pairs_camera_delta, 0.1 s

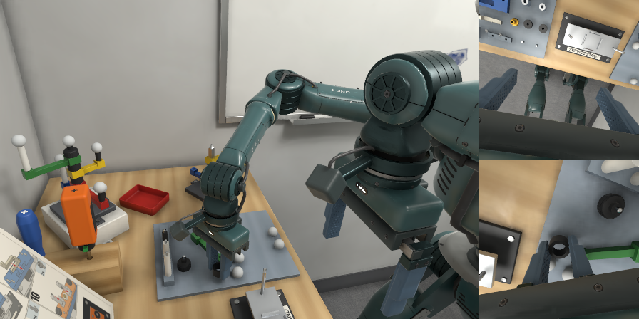R -43 222 676, -5 88 47, -73 -36 59, 26. L 141 120 389, -5 88 47, -29 -47 84, 110. Base. Camera 555, 5 -88 -47

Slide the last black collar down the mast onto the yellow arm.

R: position x=-1 y=-40 z=+4 rotation rx=+0.0 ry=+0.9 rz=+0.5 grip=-25 | L: position x=+0 y=+0 z=+0 | base forward=+0 left=+0 turn_left=+0.0
